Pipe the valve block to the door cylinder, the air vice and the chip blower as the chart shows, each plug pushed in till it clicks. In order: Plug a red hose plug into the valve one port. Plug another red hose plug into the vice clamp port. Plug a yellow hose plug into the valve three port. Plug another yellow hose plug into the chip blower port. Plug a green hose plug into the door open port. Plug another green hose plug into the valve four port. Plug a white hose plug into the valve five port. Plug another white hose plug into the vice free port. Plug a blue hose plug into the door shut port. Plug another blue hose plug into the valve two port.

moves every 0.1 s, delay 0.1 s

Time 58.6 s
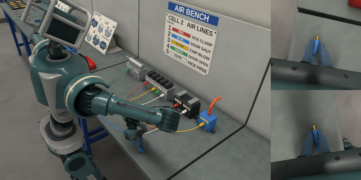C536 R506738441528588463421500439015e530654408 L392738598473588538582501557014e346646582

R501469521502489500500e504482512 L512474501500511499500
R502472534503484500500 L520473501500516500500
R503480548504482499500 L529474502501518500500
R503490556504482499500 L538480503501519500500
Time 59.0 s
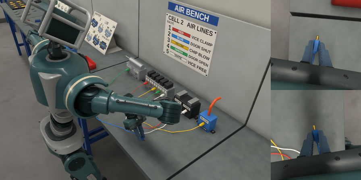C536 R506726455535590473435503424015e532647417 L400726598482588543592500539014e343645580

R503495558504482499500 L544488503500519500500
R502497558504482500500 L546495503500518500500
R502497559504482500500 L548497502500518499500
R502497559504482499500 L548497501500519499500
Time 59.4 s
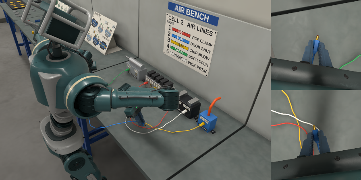C536 R507724477540590486454507412015e532647430 L417723599492588546599500517014e351645585

R502497559504481499500 L548497501500519499500
R502498559504481499500 L548497502500518500500e533498511
R502498560505482500500 L549497501500518500500e533496510
R502497558505482500500e491496527 L547498501500518499500
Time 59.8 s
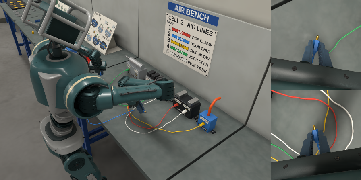C536 R507723502543590502479512403015e529646445 L438722600505589546599500490014e365645590

R501497558505482500500 L547498501500519499500
R501496559504482499500 L548497501500519499500
R501498558504482499500 L547498500500518499500
R501497559504481499500 L548497500500519499500
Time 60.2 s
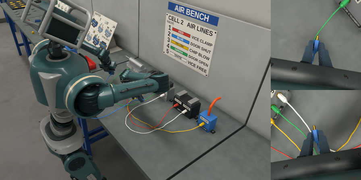C536 R508722527541589518505518402015e525645457 L458721601518589543593499463014e378644593

R501497557505481500500 L546498501500519499500
R501498557505481500500 L543500502500518500500
R502500555504482499500 L539505504500518500500
R505505548504482499500 L533509505500518499500
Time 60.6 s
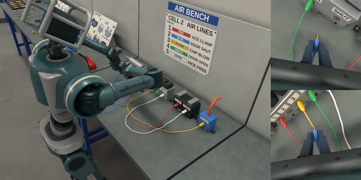C536 R508721554533587535534524409015e518647469 L479721602529589536578499437014e393645593

R509510540505482499500 L526513507500519499500e514504498
R513515529504484500500 L520513507500517499500e513504498
R515517520503487500500 L515513507500513499500e511505498
R513516512502492500500 L511512506500508500500
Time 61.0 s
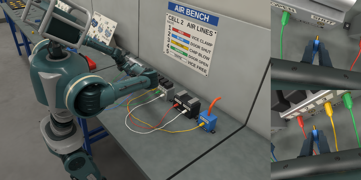C536 R512726567524585547554528421015e514652473 L488726605538588527561498421014e398647592

R511514507501496500500 L507510505
R507509503 L505506503
R503504501
hold
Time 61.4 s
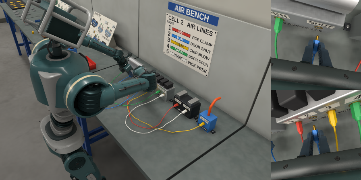C536 R515730570522585548557529423015e513655474 L490730606538589526559499419014e401648591

hold
hold
R505500502 L504500504499500501500
R509499505499500501500 L508500507499500502500
R510499506 L509500507
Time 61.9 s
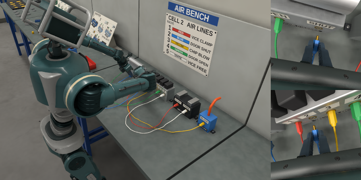C536 R515730570522585548556529423015e512655474 L491729607538589526559499419014e401648591

R508500505 L507500506
R506500504 L505500504
R505499504 L505500504
R506499504 L506500505
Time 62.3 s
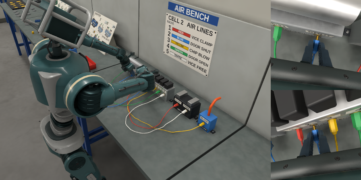C536 R519730572521585548556529423015e510656476 L494730609537589525559499419015e405649590

R509500506 L509499506
R511500507 L511499508
R512500508 L512499509
R514500509 L514499510
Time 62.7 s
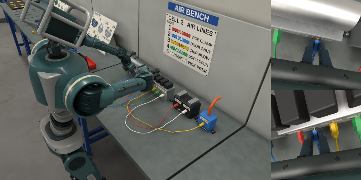C536 R520730573520586547556529422015e508657478 L495730610535590524559499419014e408650589

R515500510 L515499511
R513500509 L514499511
R512499507 L512498509
R508499505 L507498506
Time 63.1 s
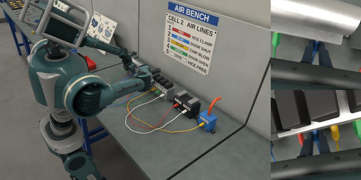C536 R521730574520587546556528422015e507658479 L496730611534591524559499419015e409651589

R503499501 L503498502
R500499499 L500498500e494495503
R499499498 L499498499
L499498499
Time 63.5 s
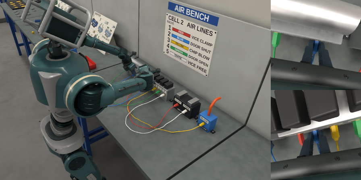C536 R521730574521586547556529423015e509657477 L496730611536590525559499419014e408650590

L499498499
hold
R499499498
R499499498500500500518 L499498499500500500518
hold
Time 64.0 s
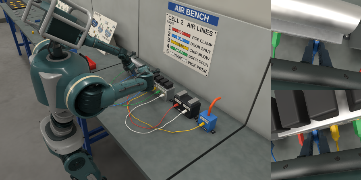C536 R521730574521585548556529423018e510657477 L496730611537590525559499419018e407649590

hold
L499501500
R500500500 L499500500
R498492499 L497492498
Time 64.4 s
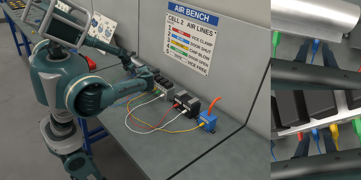C536 R521730573521585548556529423033e510657476 L496729611537590525559499419032e407649590

R495483497 L495483497
R492474493 L491475495
R489470490 L487471493
R486470486 L482470491
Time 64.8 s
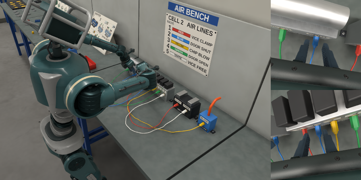C536 R518722571521585548556529423033e513653475 L493722609537589525559499419032e403646591

R484474483 L478474490
R484480482 L478480491
R486485483 L480485492e477490502
R488489486 L483489494500500500500e481492501
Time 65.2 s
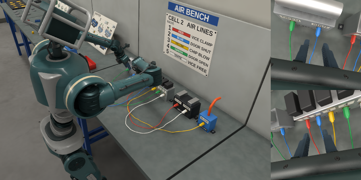C536 R512712564521585548556529423033e518644469 L484711605537589525559499419032e393641593

R491491489 L486491495e486492500
R494495494e502494497 L491496497e490498500
Le497499500
hold
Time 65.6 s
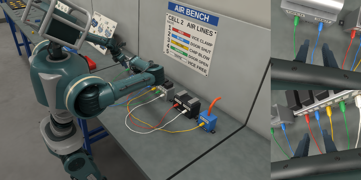C536 R509709560521585548556529423033e520639466 L479708604537589525559499419032e386638593

hold
hold
hold
hold
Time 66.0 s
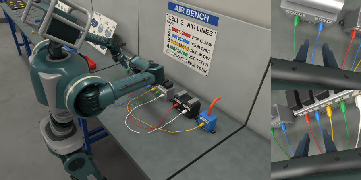C536 R509709560521585548556529423033e520640466 L479708604537589525559499419032e386638593

hold
hold
hold
hold
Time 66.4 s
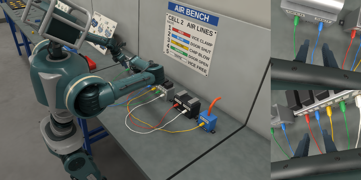C536 R509709560521585548556529423033e520640466 L479708604537589525559499419032e386638593

done
